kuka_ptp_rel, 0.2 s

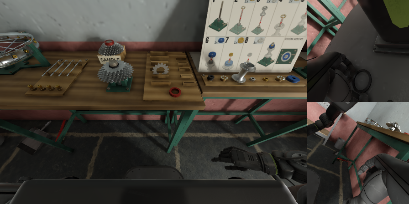R joints 81 125 -121 137 -41 51 84, 181 -267 670, 0 42 -91, 34 85 40, 36, tips 13 6 104, 13 73 105, 5 37 63, -8 34 56, -18 33 50. L joints -7 33 -115 63 -75 -57 132, -43 189 246, -2 1 -100, -82 57 3, 32, tips 13 -9 91, 12 -71 92, 5 -37 62, -8 -34 55, -18 -33 50. Torso joints 473. Base. Head 0 52. Camera 125 -1 1137, 62 0 -79, 0 -100 0

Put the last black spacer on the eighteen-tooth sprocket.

L: PTP_REL {A1 -0.13, A2 -0.19, A3 0.09, A4 -0.06, A5 0.08, A6 -0.04, A7 -0.19}
L: GRIP(31.5)
L: SET_index({index_x 0.8, index_y 1.5, index_z -0.3})
